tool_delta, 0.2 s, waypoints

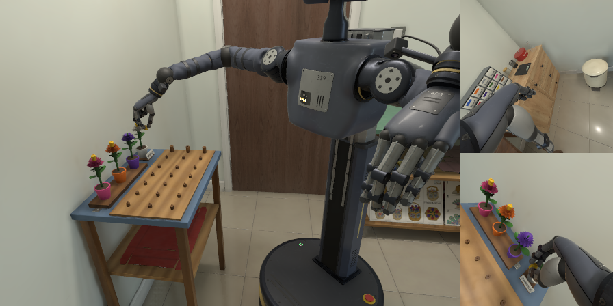R -376 404 1169, -3 100 -1, -97 -3 -25, 5, tips 16 36 124, 24 55 125, 5 58 125, -10 42 56, -22 42 51. L 225 227 357, 0 100 0, 85 0 53, 96, tips 15 12 123, 21 -106 124, 4 -106 125, -13 -107 122, -28 -104 102. Base. Camera 588, -2 43 90, 100 5 0

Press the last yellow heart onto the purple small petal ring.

R520540478500499530495t501519492i497489496m500490495r500500500l500500500 L500499500 B500500500
